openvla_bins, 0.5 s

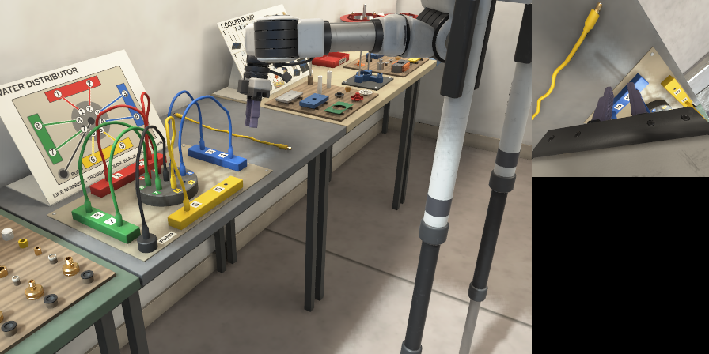R -39 -150 1431, -11 98 19, 36 21 -91, 26. Base. Camera 641, -2 -88 -47

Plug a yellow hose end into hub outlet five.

139 124 144 141 189 90 61 128 128 128
